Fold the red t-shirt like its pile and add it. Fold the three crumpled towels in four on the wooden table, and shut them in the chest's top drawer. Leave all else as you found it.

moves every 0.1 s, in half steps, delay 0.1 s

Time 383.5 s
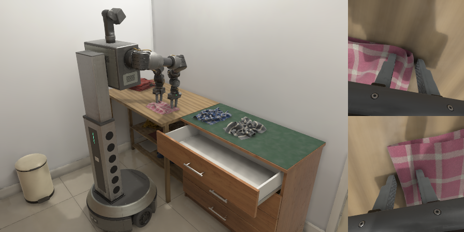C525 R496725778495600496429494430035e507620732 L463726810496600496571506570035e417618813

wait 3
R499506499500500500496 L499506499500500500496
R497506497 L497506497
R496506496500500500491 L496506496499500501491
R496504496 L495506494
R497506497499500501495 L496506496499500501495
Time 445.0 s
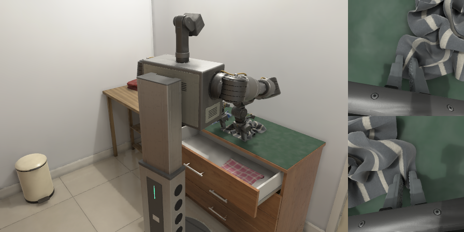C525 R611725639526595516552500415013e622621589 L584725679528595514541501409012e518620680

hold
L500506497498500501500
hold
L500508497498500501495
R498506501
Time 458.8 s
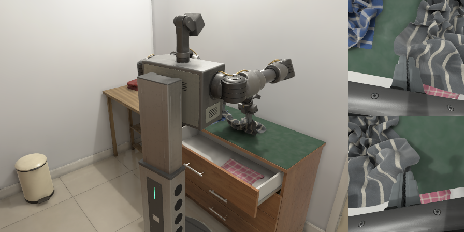C525 R615688635524595520563501423003e634595582 L581688677524595519563500422002e514597685

R519412497500494500500 L496412498498492501500
R516414497500494500500 L496412498498492501500
R514412501500492500500e499424477 L496410498500492500500
R510412502497492500500e490414479 L493412498500492500500
R505410503499492498500e487420479 L493412498500494500500e491430487
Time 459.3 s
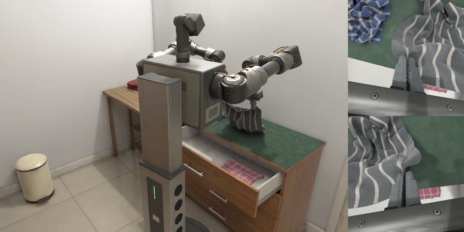C525 R620665634522595522568501427003e636578575 L580665677523595520568499427002e512580685

R503412503500492500500e490436477 L492412497501494502500e490420479
R503410503500492500500e486430475 L492410497501492502500e489412472
R504410502500494500500e479424476 L490410495498492501500e484414472
R503410503500494500500e478430474 L490410495498492501500e479424473
R501410504500494500500e481444474 L486412496500492500500e478424469
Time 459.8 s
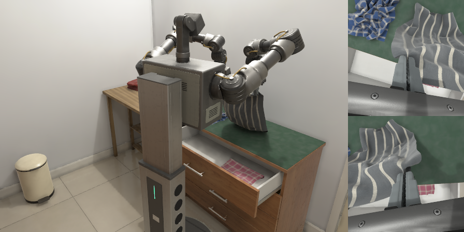C525 R621642635521595523573500432003e632558569 L578642676521595522573500431002e508560680

R501414504498492501500e483452477 L486414496500494500500e477428467
R503430503500494500500 L490428498500494500500
R503452500500496500500 L493452498
R503476500 L497478500
R501492502
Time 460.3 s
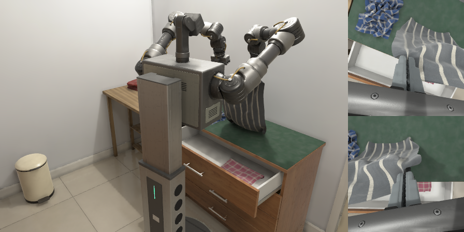C525 R621625636519595524576501435003e629547564 L575624675520595523576500435002e503545674

L501500502
hold
hold
hold
hold
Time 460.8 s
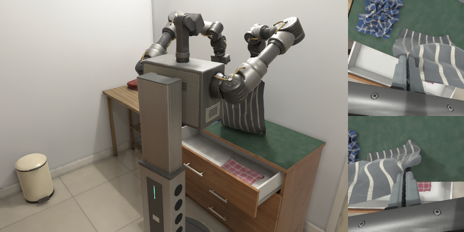C525 R621624636519595524576501435003e628546563 L575624675520595523576500435002e503545673

hold
L498500501
hold
hold
hold
hold
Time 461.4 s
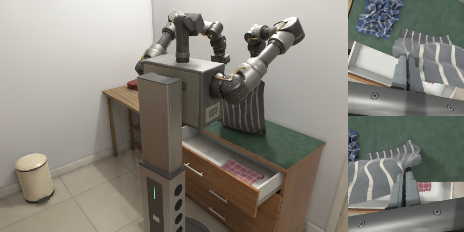C525 R621624636519595524576501435003e628546563 L575624675520595523576500435002e503545673

hold
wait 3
R496478501e485478495 L494478500
R493454501e470456489 L490454501e482462479
R486428499e463446487 L483430502e471444467
R480416499e460448487 L477416501503498500500
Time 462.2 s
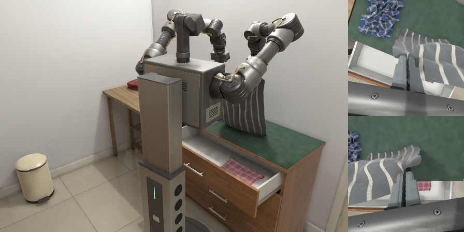C525 R620619636519595524576501435003e625542562 L574619676520595523576500435002e501542672

R480410499500500497500e449442486 L476410502
R484412500e444442485 L479410503e467450462
R484412503 L481412506e468446454
R486414502 L481414506e474452454
R487430500e454464492 L484432503e481468466
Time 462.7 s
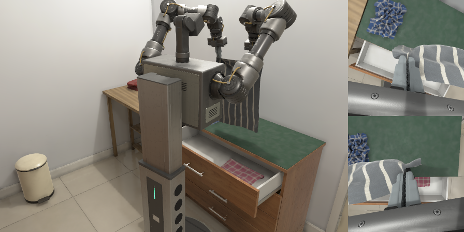C525 R615596637520595524576500435003e613528558 L569596677520595524576500435002e493528662

R492452499e458468491 L489452499
R497476500 L494474502
R500492500
hold
hold
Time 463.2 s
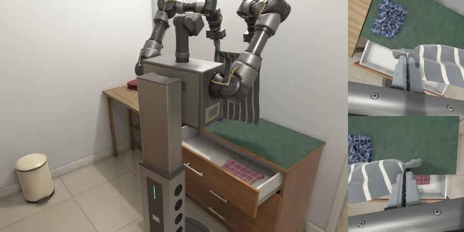C525 R614587636520595524576500435003e605522557 L567587677520595524576500435002e490523657

hold
hold
hold
L499500498 B500500503
B500500509
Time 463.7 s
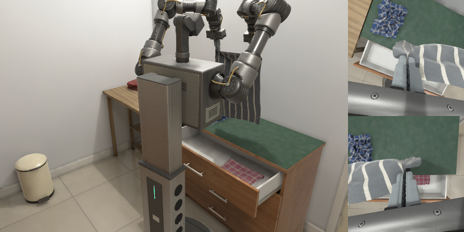C525 R614587636520595524576500435003e605522557 L567587677520595524576500435002e490523657

B500500517
B500500525
R497500503 L494500502 B500500532
B500500538
B500500544
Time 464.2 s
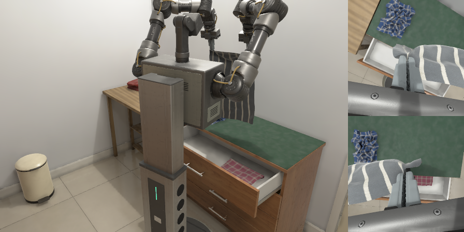C525 R607587646518595525581500442003e605522564 L556587681518595525581500442002e483523656

L498498501 B500500551
R499498498 L498498501 B500500557
R497498499 B500500562
B500500568
L496500500 B500500572
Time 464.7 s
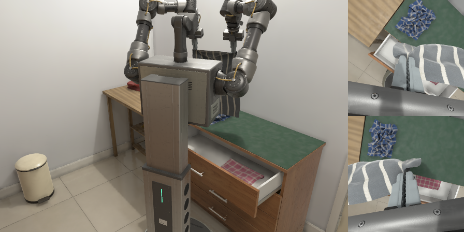C525 R585587665513595529591500459003e600522583 L529587690512595528591500459002e463523651

B501500576
B501500579
R500500500 B500500582
B500500584
B500500586
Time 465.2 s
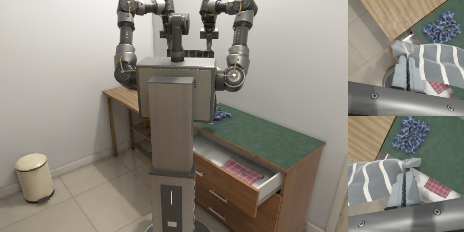C525 R549587685504595531599500486003e587522610 L488587693504595531599500486002e437523637

L496498498 B500500588
B500500589
B501500589
B501500586
B500500585
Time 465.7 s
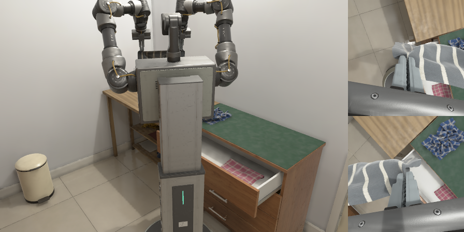C525 R504587693494595531598500518003e564522634 L443587682494595530598500518002e412523613

B500500583
B500500581
B500500579
L501500498 B500500574
B501500570
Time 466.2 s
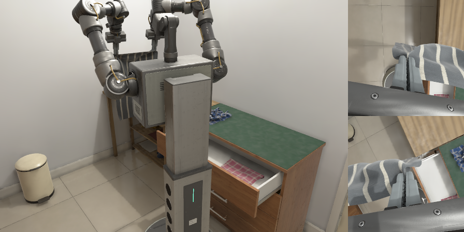C525 R463587688486595528589500546003e536522649 L408587660486595527589500546002e398523584

B501500565
B500500560
R504500501 L502498501 B500500554
B500500548
R504498501 B500500542
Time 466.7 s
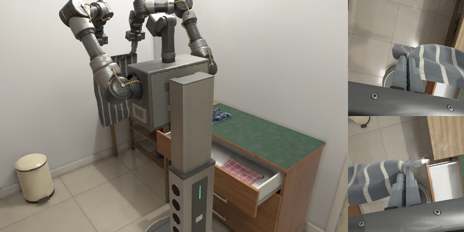C525 R433587677480595524577500564003e512522655 L386587637480595524577500564002e393523560

L502500501 B500500534
B500500527
R503500503 B500500520
B500500513
R504500501 L503500500
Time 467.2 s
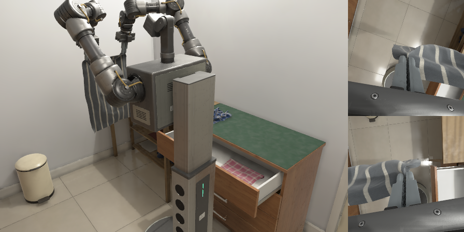C525 R420587669478595522569500572003e500522656 L378587625478595521569500572002e393523547

B503500501
L501500501 B509500500
B517500500
B524500500
B530500500
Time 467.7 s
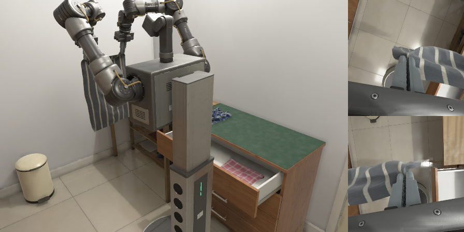C525 R418587672477595522569500572003e497522659 L375586627477595521569500572002e391523549

B537500500
B543500500
B549500500
R500500503 B554500500
B559500500
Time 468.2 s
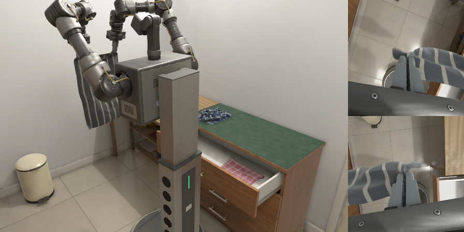C525 R402587687477595522569500572003e483522672 L359587643477595521569500572002e376523563

B563500499
B567500499
B571500499
B573500499
L499500501 B574500499
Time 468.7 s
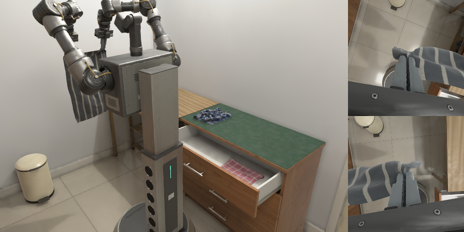C525 R378587712477595522569500572003e459522696 L335587667477595521569500572002e352523587

B575500499
B575500499
B573500498
B572500498
B571500499
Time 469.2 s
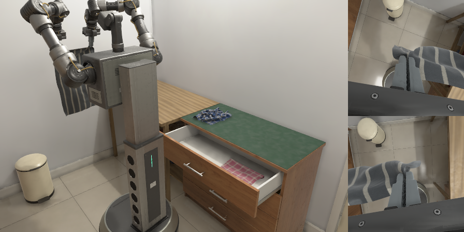C525 R350587739478595522570500572003e432522723 L307587695478595521570500572002e324523614

B568500499
B565500499
B562500499
B557500499
B551500499
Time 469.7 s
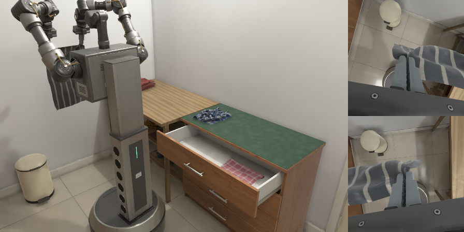C525 R326587764478595522570500572003e407522747 L283587720478595521570500572002e299523639

B546500499
R506496497500500500500 B541500499
B534500499
R503498497 B527500500
B519500500
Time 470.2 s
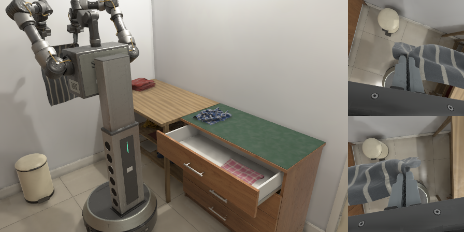C525 R311587780478595522570500571003e391522764 L267587735478595521570500571002e283523656

B512500500
B506500499
B502500497
B501500491
B503500483
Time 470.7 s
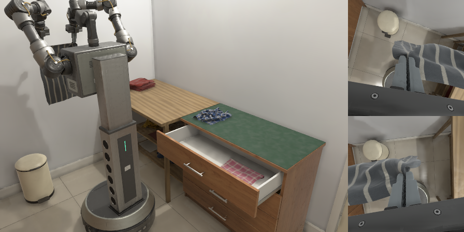C525 R308587782478595522571500571003e387522768 L265587739478595522570500571002e279523660

B504499476
R502502507 L500502506 B506499470
R503502506 B507499464
B508499457
B509499451
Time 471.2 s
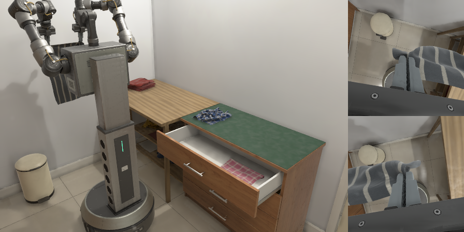C525 R319587792480595524578500563003e395522769 L272587753480595524577500563002e277523672

B510499445
R503500502 B511499440
L501500503 B512499436
R503500502 B513499430
B514499427
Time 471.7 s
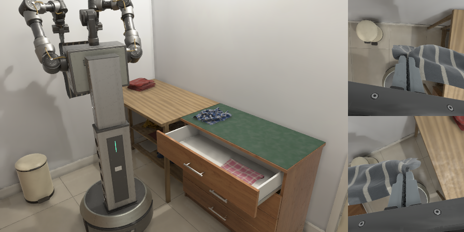C525 R345587808486595528589500545003e414522769 L290587780486595528589500545002e278523698

B515499423
L503498499 B515498419
B515498417
R504500499 B515498416
B516498415
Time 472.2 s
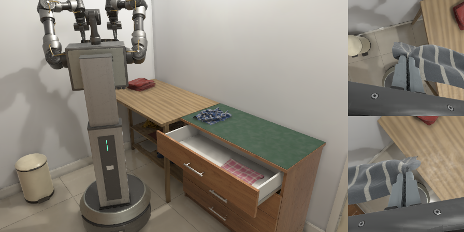C525 R384587819494595530598500518003e438522763 L324587809494595530598500518002e289523733

L500500498500502500500 B516498413
R502498498500502498500 B517498412
R502500500 B516498414
B516498413
B515498416
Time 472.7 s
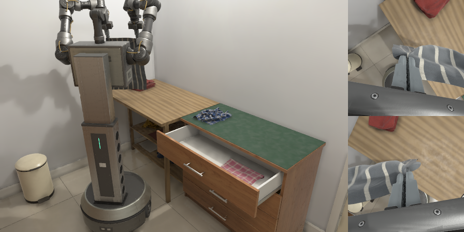C525 R429587819505595530599500485003e462522749 L368587828505595530599500485002e311523767

B516498416
B515498421
B514498423
B513498426
B513498430
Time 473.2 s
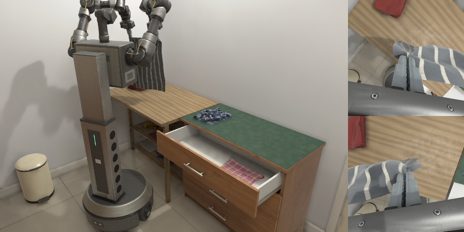C525 R469587806514595528590500456003e479522729 L413587832513595528590500457002e340523791

B512498435
R499498498 L497498499 B511498439
B509498445
L496498501 B508498451
B508498455
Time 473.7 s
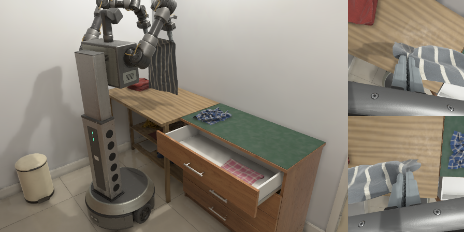C525 R495587788519595524578500438003e488522710 L446587827519595524578500438002e368523803

R497498500 B507498461
R498500501500498500500 B505499469
L497500503 B504499476
B503499481
B501499488
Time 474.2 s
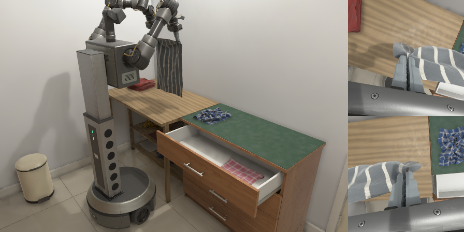C525 R506587777522595522571500429003e491522699 L463587821522595522571500429002e384523807

R497498500
hold
hold
L497500500
hold
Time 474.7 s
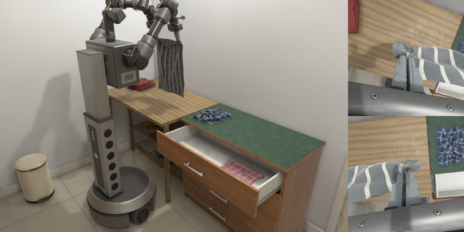C525 R507587776522595521570500428003e491522698 L464587820522595521570500428002e386523808

hold
hold
R500500500
hold
hold
